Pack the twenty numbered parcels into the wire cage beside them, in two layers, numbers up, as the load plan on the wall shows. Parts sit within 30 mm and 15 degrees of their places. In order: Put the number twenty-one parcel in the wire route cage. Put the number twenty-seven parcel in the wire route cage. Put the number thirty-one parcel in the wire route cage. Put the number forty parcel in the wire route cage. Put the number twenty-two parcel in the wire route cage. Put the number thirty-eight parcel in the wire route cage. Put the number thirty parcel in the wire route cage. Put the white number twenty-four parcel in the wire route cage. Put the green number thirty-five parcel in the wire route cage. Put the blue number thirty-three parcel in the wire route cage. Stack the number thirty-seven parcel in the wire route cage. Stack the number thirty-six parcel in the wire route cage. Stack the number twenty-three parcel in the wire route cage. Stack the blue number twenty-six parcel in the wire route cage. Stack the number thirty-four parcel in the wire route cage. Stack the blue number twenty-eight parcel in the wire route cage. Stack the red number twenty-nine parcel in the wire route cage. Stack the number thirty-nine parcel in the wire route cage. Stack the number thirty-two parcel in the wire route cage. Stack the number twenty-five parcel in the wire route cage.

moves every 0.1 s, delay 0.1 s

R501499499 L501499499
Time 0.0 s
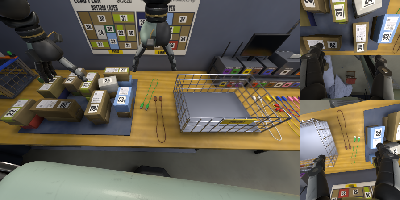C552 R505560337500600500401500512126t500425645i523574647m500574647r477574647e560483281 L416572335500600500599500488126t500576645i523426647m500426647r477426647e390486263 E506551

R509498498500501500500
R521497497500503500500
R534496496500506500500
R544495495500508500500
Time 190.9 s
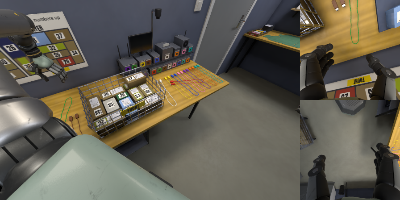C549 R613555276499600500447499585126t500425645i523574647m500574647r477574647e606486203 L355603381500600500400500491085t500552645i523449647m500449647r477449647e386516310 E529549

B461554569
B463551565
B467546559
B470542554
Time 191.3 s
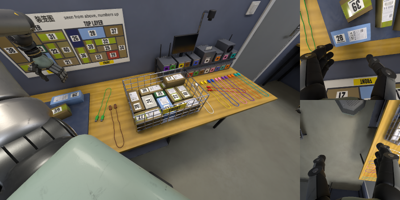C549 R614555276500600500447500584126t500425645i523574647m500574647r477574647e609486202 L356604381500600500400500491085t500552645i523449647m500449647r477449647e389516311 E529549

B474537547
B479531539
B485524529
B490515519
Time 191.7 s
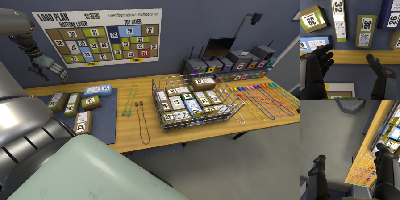C549 R614555276500600500447500585126t500425645i523574647m500574647r477574647e610486202 L357603382500600500400500491085t500552645i523449647m500449647r477449647e392516313 E529549

B495507510
hold
hold
hold
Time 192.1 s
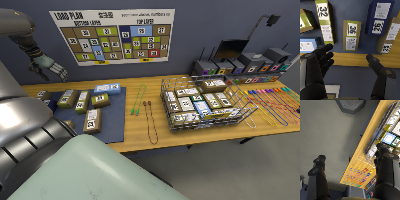C549 R615555276499600500447499585126t500425645i523574647m500574647r477574647e611486201 L357603382500600500400500491085t500552645i523449647m500449647r477449647e393516314 E529549

hold
hold
hold
hold
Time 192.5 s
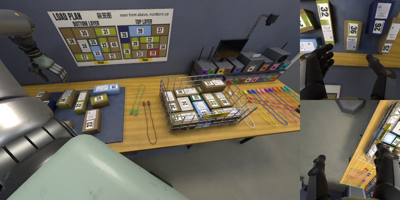C549 R614555276499600500446499584126t500425645i523574647m500574647r477574647e610486201 L356603382500600500400500491085t500552645i523449647m500449647r477449647e393516314 E529549

hold
R501500498 L500509493
L497522488
L496536488
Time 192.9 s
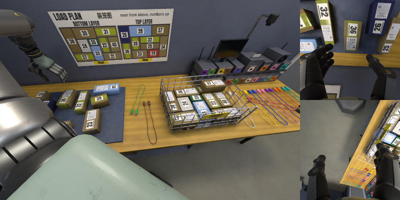C549 R613555276499600500447499585126t500425645i523574647m500574647r477574647e609486201 L355606380500600500400500491085t500552645i523449647m500449647r477449647e389518312 E529549

L498544491
L500547494
L501543497
L501537498
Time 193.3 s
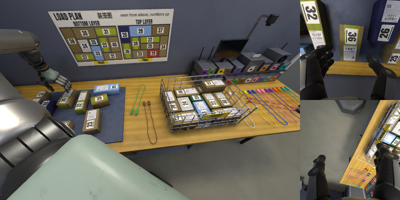C549 R614555276499600500447499584126t500425645i523574647m500574647r477574647e610486201 L355626377500600500400500491085t500552645i523449647m500449647r477449647e385528311 E529549

L500531498
L500523498
L500517498
L500508499
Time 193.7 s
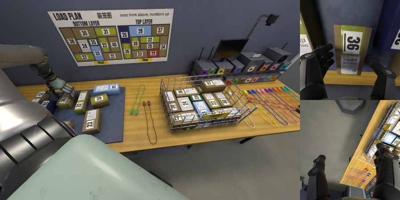C549 R614555276499600500447499585126t500425645i523574647m500574647r477574647e610486201 L355639377500600500400500491085t500552645i523449647m500449647r477449647e384535313 E529549

hold
hold
hold
hold
hold
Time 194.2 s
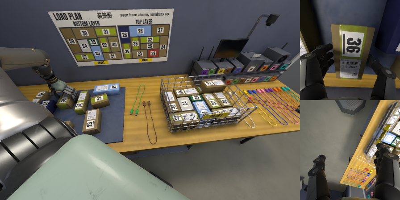C549 R614555276499600500447499585126t500425645i523574647m500574647r477574647e610486201 L355640377500600500400500491085t500552645i523449647m500449647r477449647e383536313 E529549

L501498498
L501497498
hold
hold
hold
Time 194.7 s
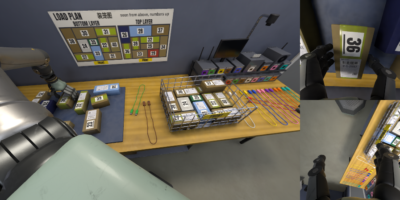C549 R614555276499600500447499584126t500425645i523574647m500574647r477574647e610486201 L355640377500600500400500491085t500552645i523449647m500449647r477449647e383535313 E529549

Lt500495500i500503500m500504500r500503500
Lt500494500i500507500m500507500r500507500
Li500510500m500510500r500510500
Lt500501500i500505500m500505500r500505500
Lt500503500i500499500m500501500r500501500
Lt500496500i500501500m500501500r500501500
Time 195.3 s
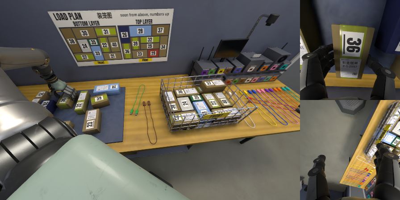C549 R614555276499600500447499584126t500425645i523574647m500574647r477574647e610486201 L355640377500600500400500491077t500550645i523455647m500456647r477456647e383536313 E529549

Lt500489500i500505500m500504500r500505500
Lt500484500i500508500m500507500r500507500
L501492498500499500500t500486500m500508500
L502480498t500485499i500510499m500510499r500510499
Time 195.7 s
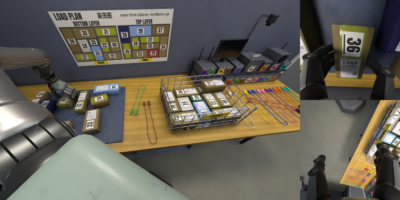C549 R614555276499600500447499584126t500425645i523574647m500574647r477574647e610486201 L355639377500600500400500491073t500547645i523456647m500456647r477457647e384535312 E529549

L504467497500497500500m500510499
L509457493500494500500
L515453490500492500500
L521456487500491500500
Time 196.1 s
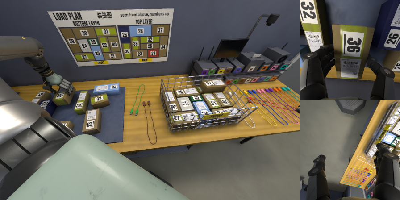C549 R614555276499600500447499585126t500425645i523574647m500574647r477574647e610486200 L359623375500600500401500483072t500547645i523457646m500458646r477458646e383525307 E529549

L526459484500490499500
L531463482500490499500
L534468481499491500500e500478479
L536472480499491500500e504476480
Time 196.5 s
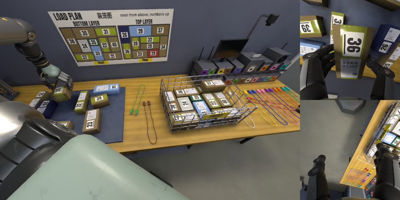C549 R614555276499600500447499585126t500425645i523574647m500574647r477574647e610486201 L371607368500600500405500469072t500547645i523457646m500458646r477458646e382514296 E529549

L539475479500490499500e505476480
L541479478500490499500e503481480
L542482477500490499500e506480482
L542486477499490499500e505485484
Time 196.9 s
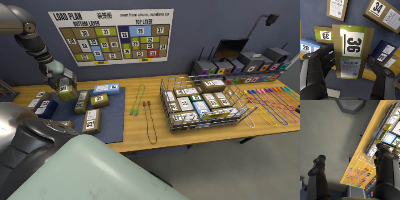C549 R613555276499600500447499585126t500425645i523574647m500574647r477574647e610486201 L389598359500600500411500455072t500547645i523457646m500458646r477458646e383504287 E529549

L542489477499490499500e501493487
L540492479500491499500e498498490
L534494482500492500500
L528496485500493500500
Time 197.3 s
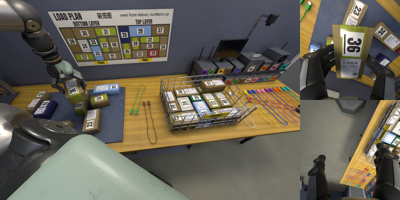C549 R613555276499600500447499585126t500425645i523574647m500574647r477574647e610486201 L405595351499600500418500443072t500547645i523457646m500458646r477458646e383502281 E529549

L519498489500496499500
L508499495
L502499498
hold
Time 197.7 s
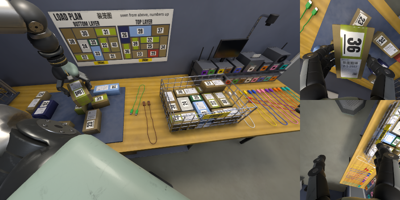C549 R613555276499600500447499584126t500425645i523574647m500574647r477574647e610486201 L410594348500600500420500440072t500547645i523457646m500458646r477458646e382503281 E529549

hold
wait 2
B502494494
B506484483
B510472470
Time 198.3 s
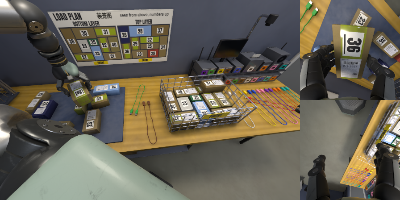C549 R614555276500600500446500584126t500425645i523574647m500574647r477574647e613486199 L411595348501600500420501440072t500547645i523457646m500458646r477458646e386503281 E529549

B513461459
B515452450
B517445442
B518442438
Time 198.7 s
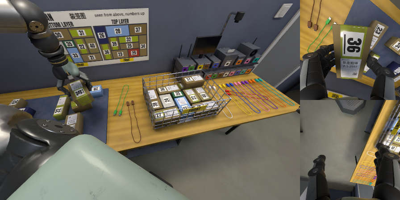C549 R615555276499600500447499585126t500425645i523574647m500574647r477574647e614486197 L411594348500600500420500440072t500547645i523457646m500458646r477458646e388503282 E529549

B519440436
B519439435
B517442437
B516447442
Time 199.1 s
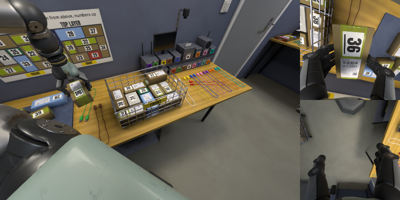C549 R613555276499600500447499584126t500425645i523574647m500574647r477574647e613486197 L410594348500600500420500440072t500547645i523457646m500458646r477458646e387503282 E529549

B515454450
B512463460
R496498500 B509473471
B506484482
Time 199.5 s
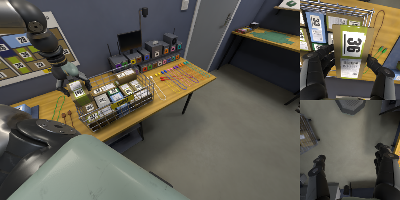C549 R613555276499600501447499584126t500425645i523574647m500574647r477574647e609486200 L410594348500600500420500440072t500547645i523457646m500458646r477458646e382503281 E529549

hold
hold
hold
hold
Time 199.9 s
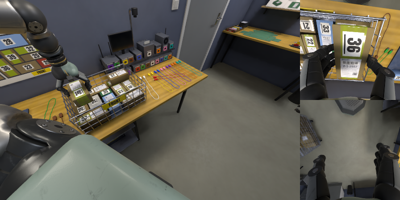C549 R613555276499600500446499584126t500425645i523574647m500574647r477574647e610486201 L410594348500600500420500440072t500547645i523457646m500458646r477458646e382503281 E529549

hold
hold
hold
hold
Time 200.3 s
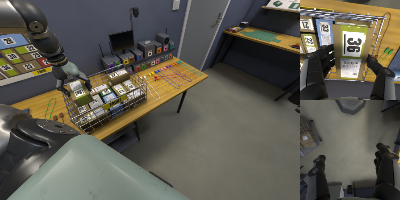C549 R614555276499600500447499585126t500425645i523574647m500574647r477574647e610486201 L410594348500600500420500440072t500547645i523457646m500458646r477458646e382503281 E529549

hold
L500509494
L501521489500501501500
L501531490
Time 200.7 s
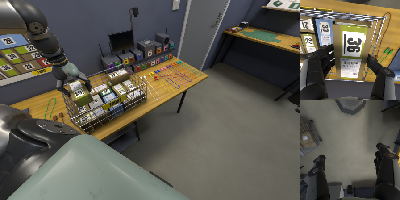C549 R613555276499600500447499584126t500425645i523574647m500574647r477574647e610486201 L411598347500600500420500440072t500547645i523457646m500458646r477458646e381505281 E529549

L501536494
L501535496
L501530495
L501523492
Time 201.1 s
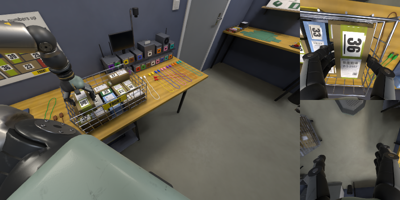C549 R614555276499600500447499584126t500425645i523574647m500574647r477574647e610486201 L411613344500600500420500441072t500547645i523457646m500458646r477458646e378511285 E529549

L501517490
L501513493
L501509497
L500505499
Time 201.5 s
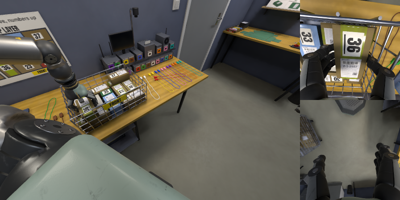C549 R614555276499600500447499584126t500425645i523574647m500574647r477574647e610486201 L411621342500600500420500441072t500547645i523457646m500458646r477458646e377514286 E529549

hold
L500499498
hold
Lt500489499i500506500m500507500r500506500
Lt500496500i500502500m500502500r500502500
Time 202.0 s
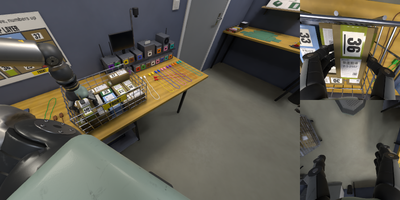C549 R614555276499600500447499584126t500425645i523574647m500574647r477574647e610486201 L411622342499600500420499441072t500548645i523457647m500457646r477458647e377514286 E529549

Lt500501500i500499500m500499500r500499500
hold
Li500499500m500499500r500499500
Lt500501500i500499500m500499500r500499500
Lt500503500i500497500m500497500r500497500
Li500497500m500497500r500497500
hold
Lt500501500i500497500m500497500r500497500
L500498499500500501500t500499500i500498500
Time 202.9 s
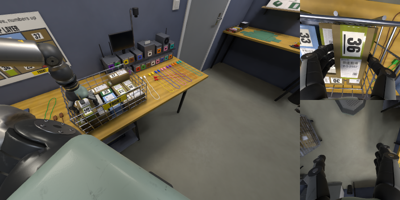C549 R614555276499600500447499584126t500425645i523574647m500574647r477574647e610486201 L411622342500600500420500441081t500552645i523453647m500453647r477453647e377514286 E529549

L499494498498500504500
L499491498495500507500
L499491498492500510500t500499500e514495528
L498493497490500513500e523489536
